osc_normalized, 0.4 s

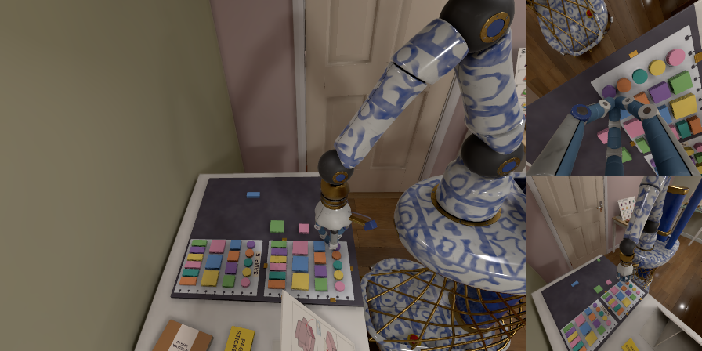R 407 100 43, -1 4 -100, 86 50 1, 0, tips 0 -7 148, 7 4 148, -7 4 148. Base. Camera 473 565 715, 14 -72 -68, -99 -9 -11

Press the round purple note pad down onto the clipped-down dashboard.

[-0.069, -0.012, -0.019, -0.039, -0.021, 0.008, 1.00, 0.000, 0.009, -0.005, -0.008, -0.005, -0.013, 0.012, -0.004, -0.007, 0.000, 0.000, 0.000]
